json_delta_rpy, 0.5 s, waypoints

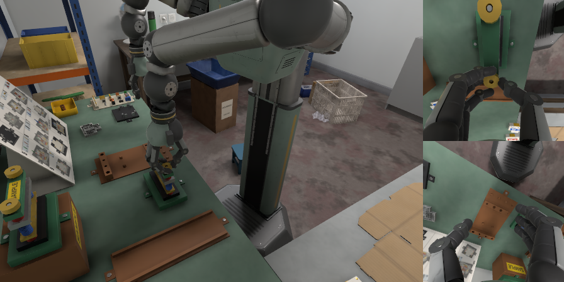R 378 -188 210, -2 4 -100, -34 94 4, 79, tips 0 -49 145, 23 47 147, 0 48 147, -23 47 147. L 487 88 140, 3 0 -100, -95 30 -3, 22, tips 0 16 142, 23 -4 141, 0 -23 147, -23 -4 141. Base. Camera 751 564 600, -54 -61 -58, -75 66 0

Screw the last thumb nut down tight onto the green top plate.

{"right": {"position": {"x": 1.2, "y": 0.4, "z": -0.5}, "rotation": {"roll": 0.0, "pitch": 0.1, "yaw": 0.0}, "thumb": {"thumb_x": 0.0, "thumb_y": -0.3, "thumb_z": -0.3}, "index": {"index_x": 0.0, "index_y": 0.1, "index_z": -0.4}, "middle": {"middle_x": 0.0, "middle_y": -0.1, "middle_z": 0.0}, "ring": {"ring_x": 0.0, "ring_y": -0.3, "ring_z": -0.3}}, "left": {"position": {"x": 3.7, "y": -0.1, "z": -0.1}, "rotation": {"roll": -0.5, "pitch": 0.8, "yaw": -66.9}, "grip": 0.05, "thumb": {"thumb_x": 0.0, "thumb_y": -15.3, "thumb_z": -6.2}, "index": {"index_x": 0.0, "index_y": -2.4, "index_z": 2.1}, "middle": {"middle_x": 0.0, "middle_y": 18.9, "middle_z": -5.5}, "ring": {"ring_x": 0.0, "ring_y": -3.6, "ring_z": 1.9}}, "base": {"forward": 0.0, "left": -0.1, "turn_left": 0.0}}
